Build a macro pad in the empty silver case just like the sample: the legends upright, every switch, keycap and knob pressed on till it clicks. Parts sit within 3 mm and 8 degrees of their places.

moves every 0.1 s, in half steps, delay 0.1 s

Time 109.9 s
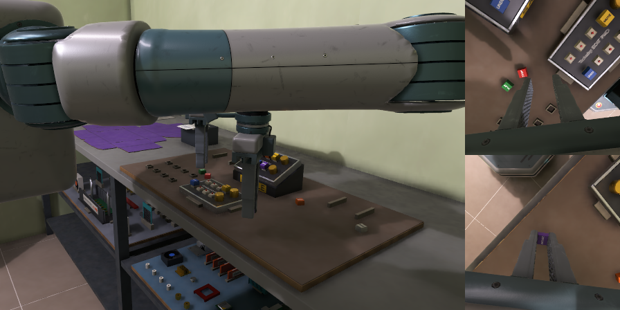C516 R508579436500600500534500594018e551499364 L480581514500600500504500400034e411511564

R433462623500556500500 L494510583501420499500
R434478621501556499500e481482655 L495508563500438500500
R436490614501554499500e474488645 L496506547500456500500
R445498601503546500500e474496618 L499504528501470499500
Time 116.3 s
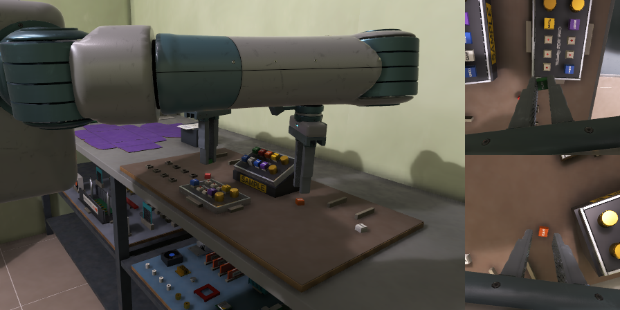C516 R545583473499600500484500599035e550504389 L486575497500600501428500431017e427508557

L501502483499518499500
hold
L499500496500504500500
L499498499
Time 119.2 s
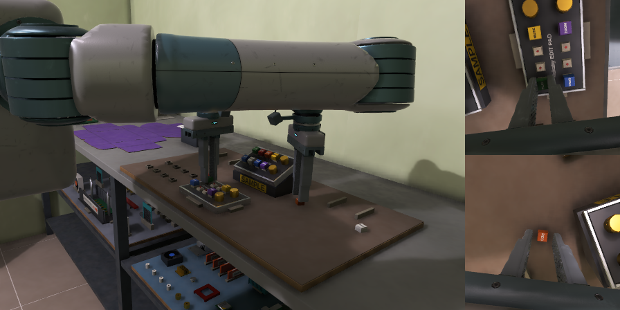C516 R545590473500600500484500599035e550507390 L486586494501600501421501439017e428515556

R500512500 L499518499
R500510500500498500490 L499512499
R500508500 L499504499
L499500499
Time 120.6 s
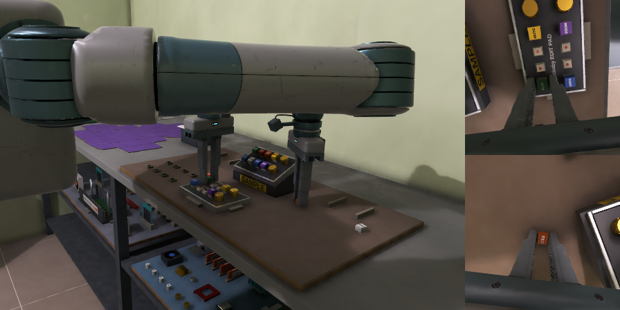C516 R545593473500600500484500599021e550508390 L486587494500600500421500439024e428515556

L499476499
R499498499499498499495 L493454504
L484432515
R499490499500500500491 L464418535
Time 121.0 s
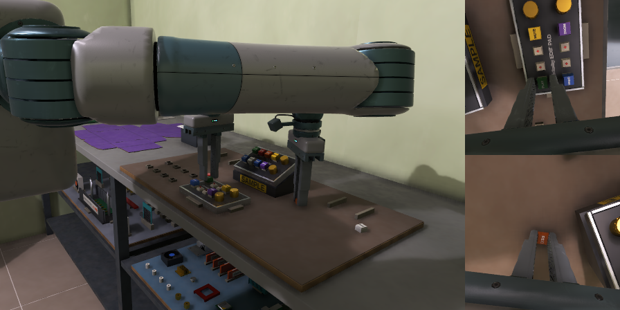C516 R545593473500600500483500599018e550508390 L486582495500600500421500439024e427512556

R497474500500500500491 L442414561
R489452497500504500491 L418426582500500500515
R472432493500512500500 L403442598e367464555
R441424491500530500500 L397462604
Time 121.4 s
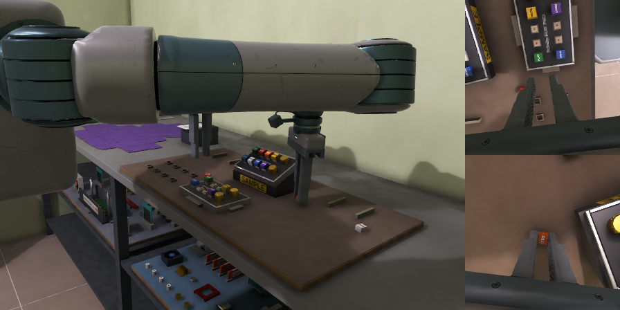C516 R544588473500600500484500599018e550504389 L476569505501600500421501439039e411504564

R405424494500554500500 L398478605
R375438502500574500500 L406490596
R358456513500586500500e486464550 L419500584
R354474521499588501500e481472568 L436504566
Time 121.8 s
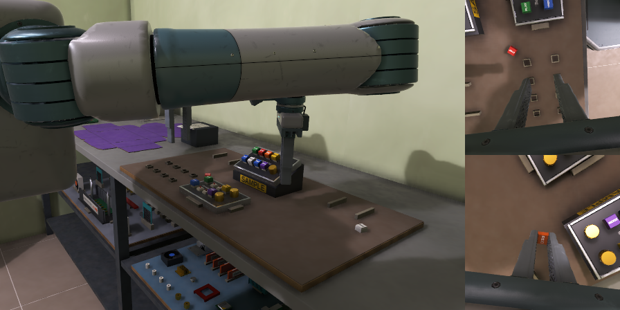C516 R528576473501600501516499599018e549497392 L459565523501600500421501439039e386503571

R358486528500586503500e475476582 L452506549
R372498532500578503500 L467506532
R393504534501566501500 L479504519
R416506533501554501500 L488502508
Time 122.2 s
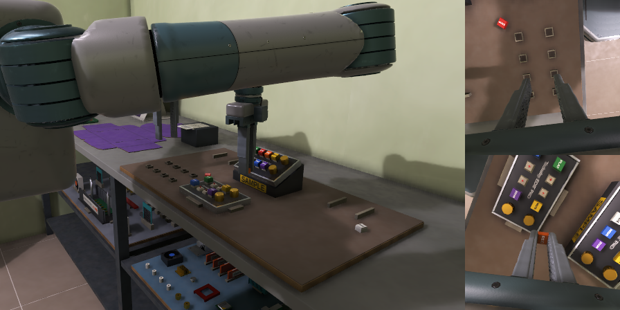C516 R505574478501600500561500579018e544494406 L451566531501600500421500439039e376504572

R439506528501540501500
R459504521501528501500 L499498499
R474504513501518501500
R485502508
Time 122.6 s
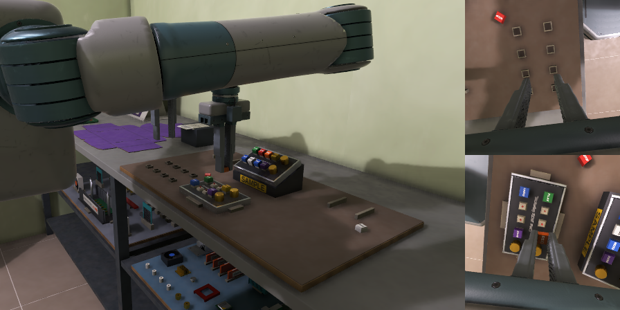C516 R495575483500600500578500563018e541494413 L450567532500600500421500439039e375504572

hold
R499498499500502500500
hold
hold
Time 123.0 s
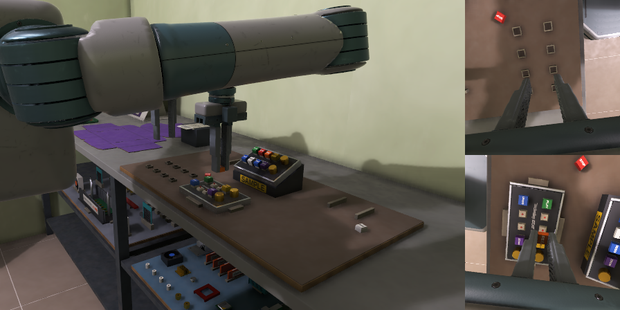C516 R494575484500600500579500561018e541494414 L450567532500600500421500439039e375504572

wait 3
R502500496 L499498496
L500498494
hold
R499498496
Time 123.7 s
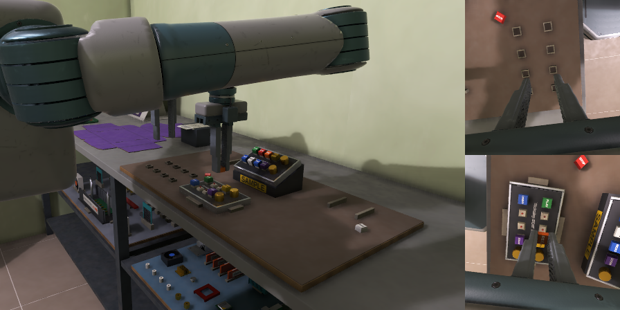C516 R494576484500600500580500561018e541494414 L451567532500600500421500439039e376504572

hold
hold
hold
R500510497
R500522497
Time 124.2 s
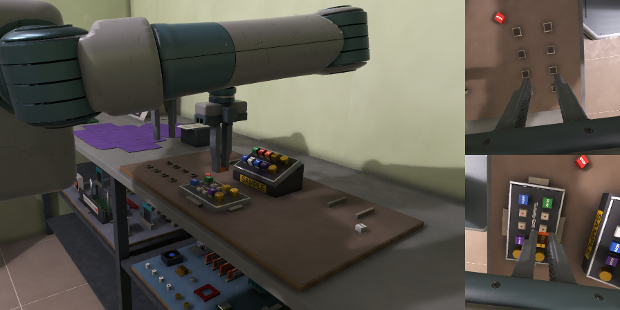C516 R494575483500600500580500561018e541494414 L451567532500600500421500439039e376504572

R500536497
R500542497
R500538497
R500530497
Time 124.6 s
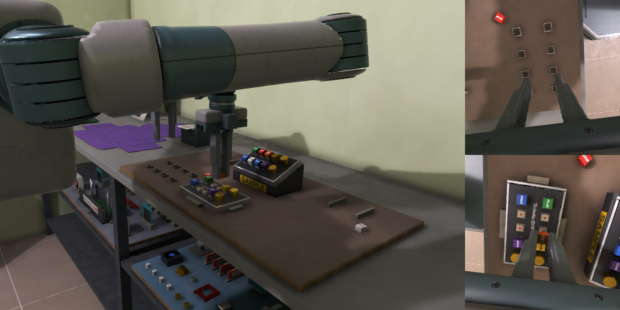C516 R494582483500600500580500560018e541499414 L451567532500600500421500439039e376505572

R500520497
R499516496
R499514499
R499514499
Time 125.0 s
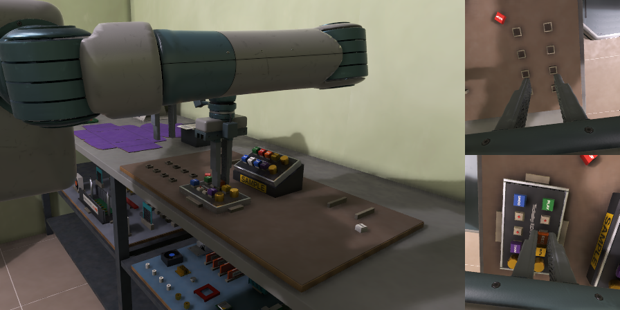C516 R494586483500600500580500560018e541501415 L451567532500600500421500439039e376504572

R499516499
R499522499
R500528497
R500530497
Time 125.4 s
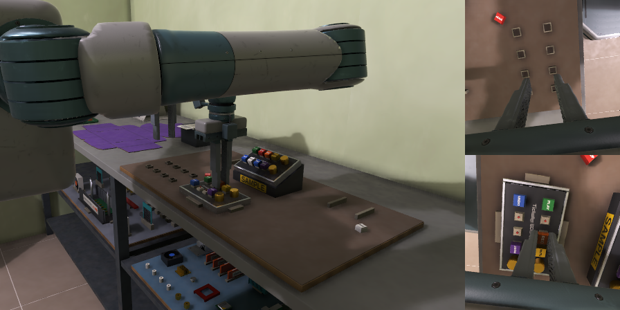C516 R494586483500600500580500560018e541501415 L450566532500600500421501439039e376505572

R500524497500500500500
R499508496500500500491
R499502496500500500491
R499496496500500500491
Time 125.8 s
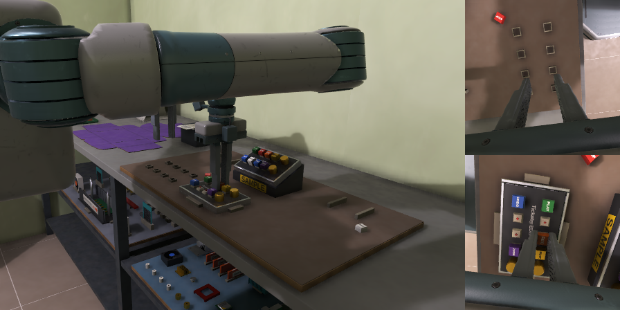C516 R494587484500600500580500560018e541502415 L450567532500600500421500439039e376505572

hold
hold
hold
hold
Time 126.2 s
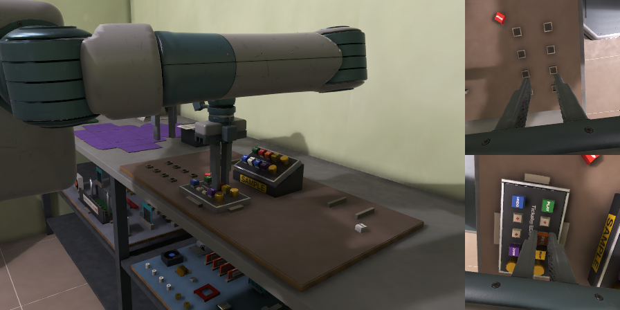C516 R494587483500600500580500560018e541502415 L451567532500600500421500439039e376505572

hold
R500498497500500500510 L506498495500496500495
R500494497500500500507 L515498492500490500500
R500482497e497484503 L526500487500482500500
R501466499500498500510 L536502483500476500500
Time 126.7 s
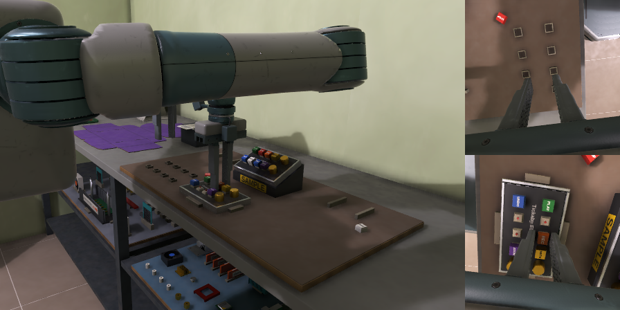C516 R494586483500600500580500560025e541501415 L452567531500600500423500437034e378504571

R508442503500494500500 L545508478500468500500
R519422512500486500500 L554512476500462500500
R545408529500466500500 L558516472500458500500
R568406546500446500500 L561520472500458500500
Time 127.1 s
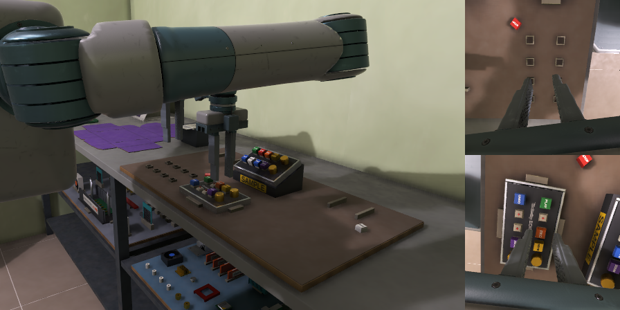C516 R496577485500600500576500565035e541494414 L460568528500600500436500423034e388505570

R590416561500430500500 L561524472501458499500e570506485
R601432570500424500500 L559528473501458499500
R609450576500420500500 L558528475501456499500
R615462580501420499500 L556530476500456500500
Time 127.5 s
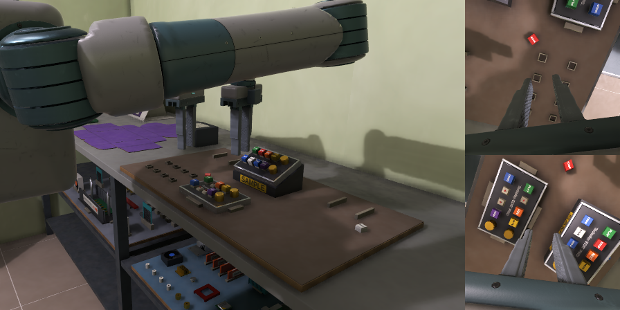C516 R511563496499600500545500589035e539491416 L470573524500600500458500409034e400507568

R619476581500420497500 L552532477500458500500
R619488581500420497500 L548534478500462500500
R614502578500424497500 L539530481500466497500
R608514575501426499500 L532524485500472497500
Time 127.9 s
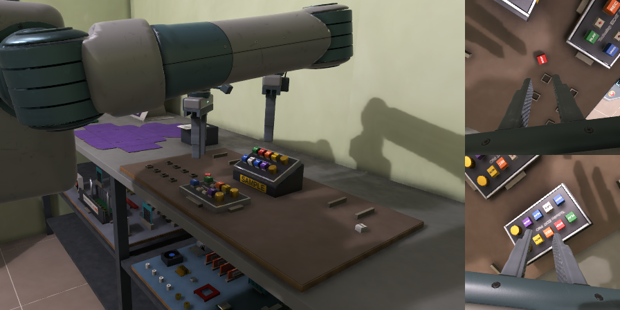C516 R531559510499600499500501600035e534494427 L479579521499600500481500402034e409510565

R590540561503436497500 L523518487500478497500
R567570545502448496500 L518516490500484500500
R541590525502464496500 L513510491500490500500
R521594511 L509506495500492500500
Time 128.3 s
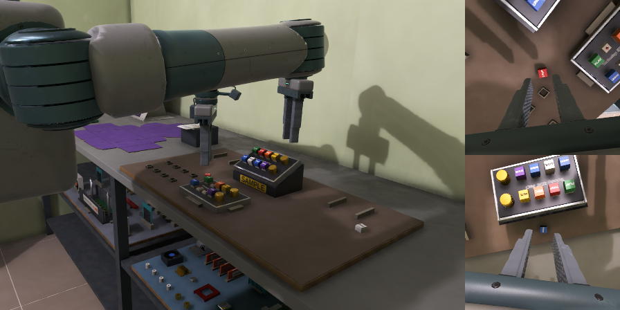C516 R546567520498600499465500594035e526501438 L483582519500600500494500400034e412512564

R508582503 L504502496
R500564497
R500542497
R499526496
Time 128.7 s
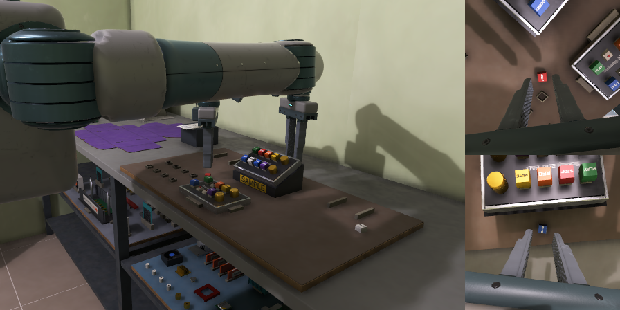C516 R548580521499600499459500591035e526508439 L484583518500600500496500400034e413513564

hold
hold
R499500496
hold
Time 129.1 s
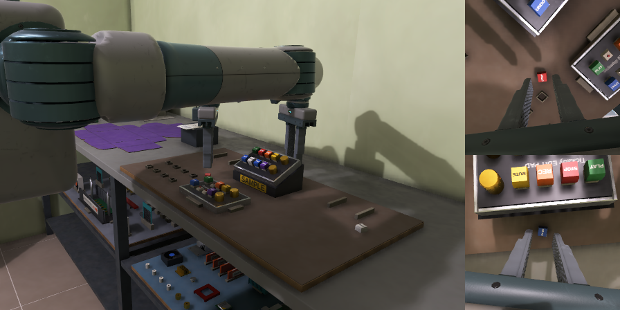C516 R548583521500600500460500591035e526509439 L484583518500600500496500400034e413513564

hold
R499512496501498499500 L500510497
R497524497501496499500 L499524499
R497536497500496500500 L499536499
R499538499 L500538497
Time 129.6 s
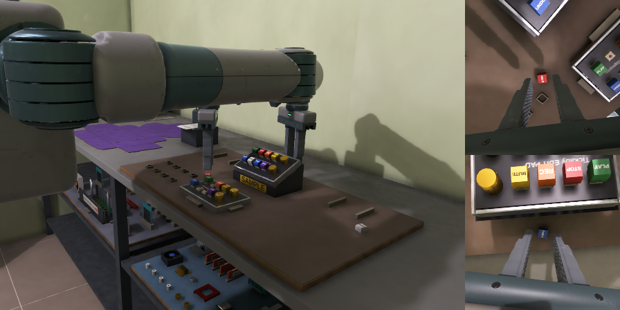C516 R548587521500600500458500591035e526511439 L484586519500600500496500400034e412515564

R500534497 L500534497
R499526496500500500490 L500526497501500499490
R499516496 L497518497
R499508496 L497510497
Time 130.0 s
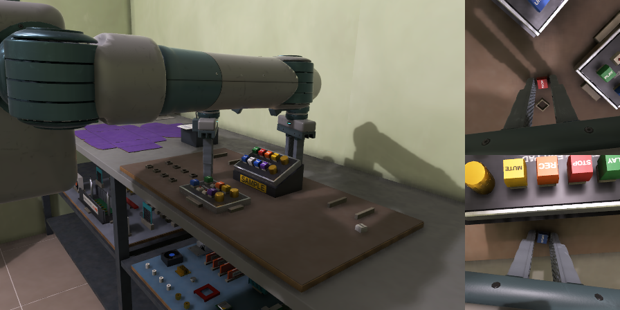C516 R548592521500600500458500591025e525514439 L484592519500600500496500400024e413518563

hold
R500500497 L500500497
hold
hold
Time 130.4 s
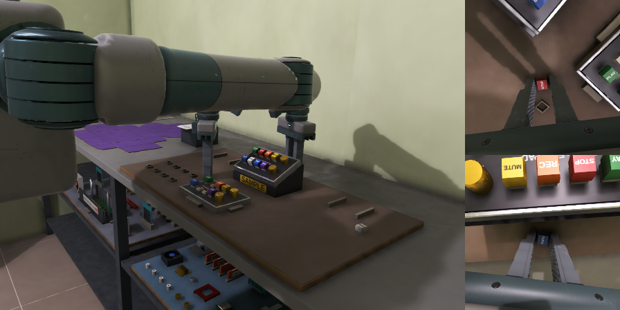C516 R548593521500600500458500591025e525515439 L484593518500600500496500400024e412518563

hold
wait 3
R497498497501500499496 L499498499500500500496
hold
R499498496500500500497 L499498499500500500497
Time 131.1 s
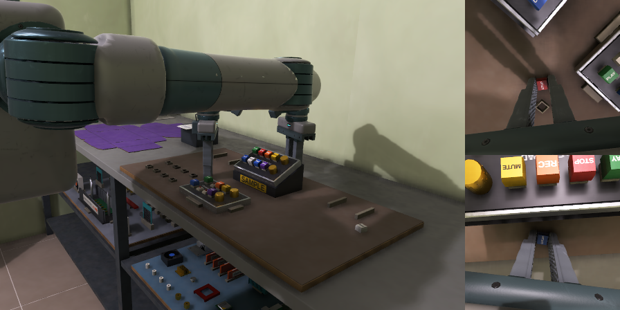C516 R548593522500600500458500591021e526515439 L484593519500600500496500400020e412518563

hold
R499498496500500500495 L500498497500500500495
hold
R499494499500500500491 L500496497500500500491
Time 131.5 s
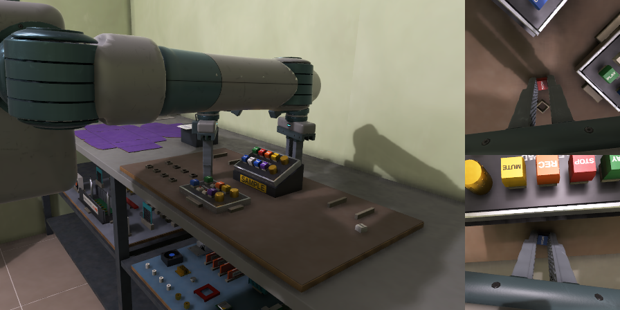C516 R548593521500600500458500591018e525515439 L484593519500600500496500400018e412518563

R500482497500500500491 L499484496500500500491
R497466497500500500491 L497468497500502500491
R499440496 L494446500500506500500e501464501
R497416494 L487428504500514500500
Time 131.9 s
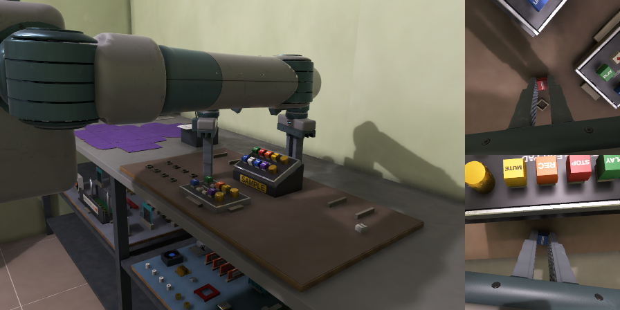C516 R548588522500600500458500591018e526512439 L484588519500600500495500400017e412516564

R496390493 L468412510501532501500
R489372491501502501500 L448406517501550501500
R466372474501514501500 L426410526500566500500
R437386454500530500500e532428449 L409426534500570500500
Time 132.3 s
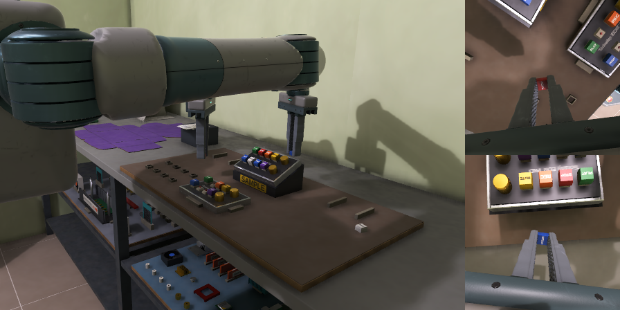C516 R546569521500600501460500592018e528501436 L477574521501600500470501404017e405507567

R411418432499548501500e542436433 L400446536500570503500
R394444421499560501500e540450428 L400464536501566501500
R387474413500568503500 L409480534500560503500
R383492412500570503500 L422490530501550501500
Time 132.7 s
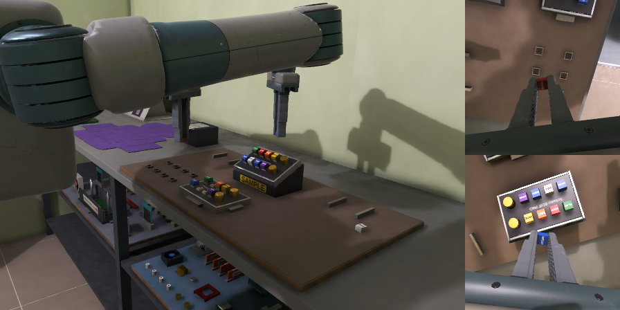C516 R530557509502600501490499600018e535490423 L460566528501600500436501423017e387504571

R381508410498572504500 L439498522500538503500
R383518412498572504500 L455502516501528501500
R384530413498572504500 L471502507501518501500
R385540415500570503500e511500476 L483500505500510500500
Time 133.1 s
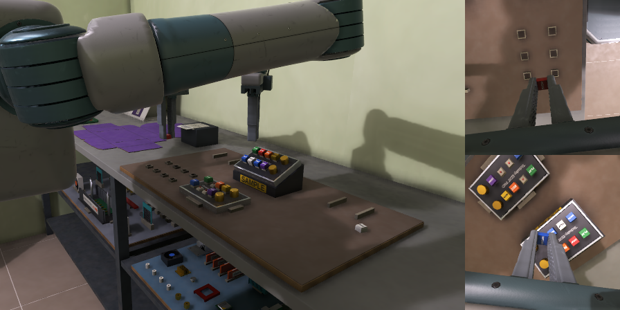C516 R510559495501600501532499595018e540488415 L452566532500600500422500437017e377504572

R391548421500568503500e508504485 L492500500500506500500
R399554427500566503500
R414556438498558504500
R430552447500548503500
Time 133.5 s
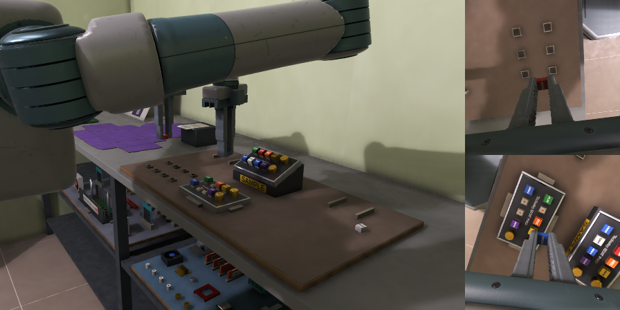C516 R493568483501600500565499576018e540489413 L450567532500600500420500439017e376505572

R448544461500536503500
R463534471500528503500
R478522482499518501500
R486514488500512500500
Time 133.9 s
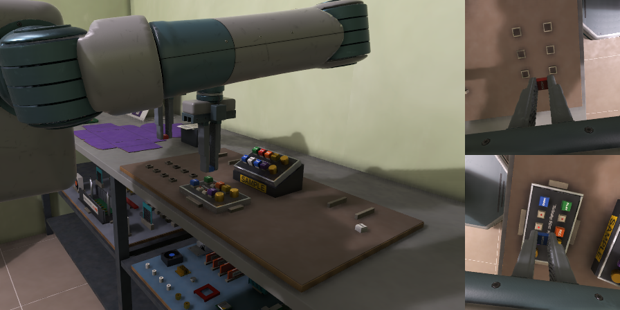C516 R486574477500600500578500563018e541492414 L451567532500600500420500439017e376505572

hold
hold
hold
hold
R499512499
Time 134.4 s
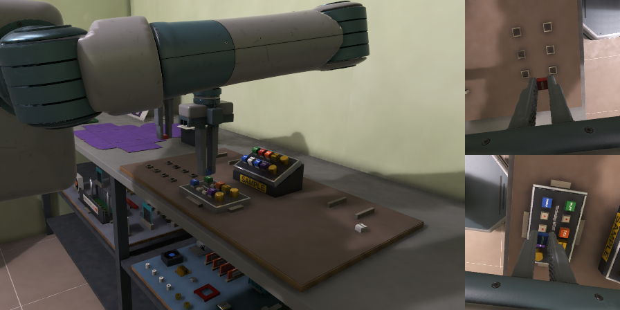C516 R485575477500600500580500561018e541493414 L451567532500600500420500439017e376505572

R499524499
R499538499
R499540499
R500536497
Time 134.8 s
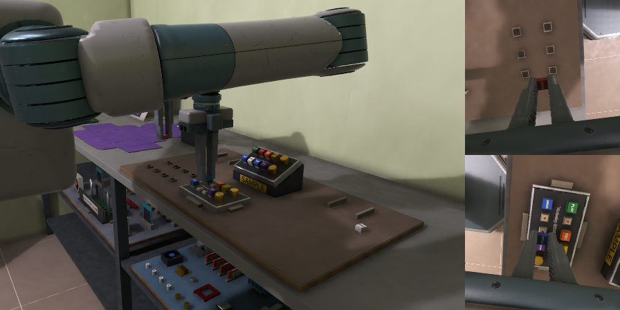C516 R485581477500600500580500561018e541496415 L451567532500600500420500439017e376505572

R499530496
R500522497
R500516497
R499514499
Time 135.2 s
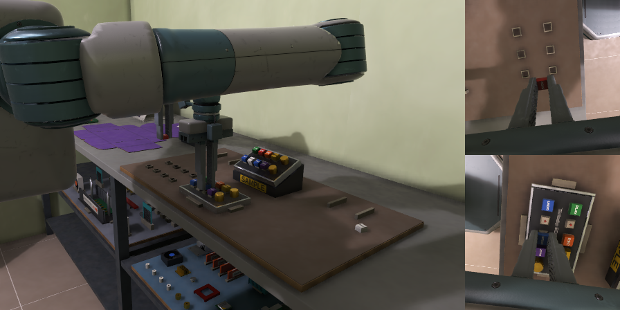C516 R485585477500600500580500561018e541500415 L451567532500600500420500439017e376505572

R499514499
R500514497e498508504
R500518497e498508504
R500524497
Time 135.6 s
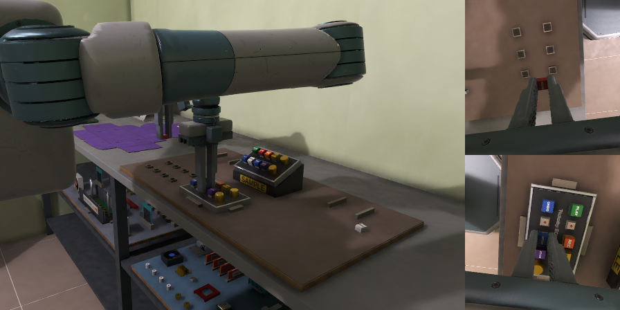C516 R485586477500600500580499561018e541500416 L450566532500600500420500439017e376504572

R499524496
R499520496
R499512496
R500502494
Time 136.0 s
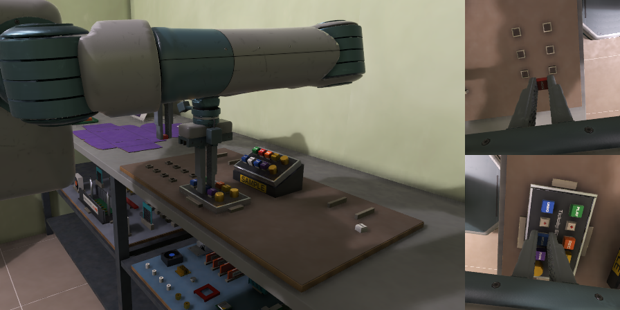C516 R485587477501600500579499561017e541500416 L450567532500600500420500439017e376505572

R500498494
R500496494
hold
hold
R499496496500500500510 L506498489
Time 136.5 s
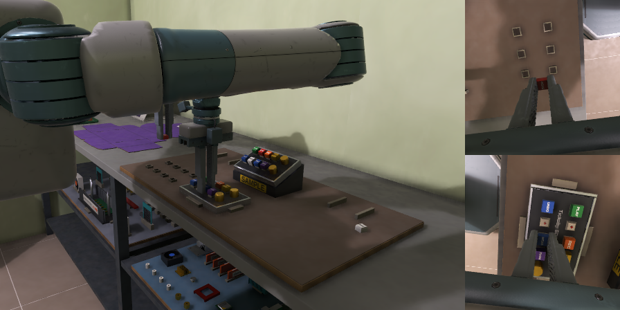C516 R485587477500600500579500561018e541500416 L451567532500600500420500439017e376504572

R499494496500500500507 L517498477
R500482497 L532500463
R506468495500502500510 L545500448
R528458486500510500500 L559504434
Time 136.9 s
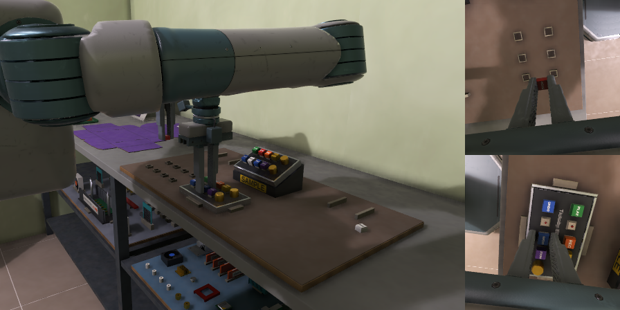C516 R485586477500600500580500561025e541499415 L454567528500600500421500439017e383504571

R555458472500524500500 L571506420
R583466460500554500500 L578510411e623502472
R602476451500586500500 L581512408e625502465
R607486449500610500500 L580514409e622506460
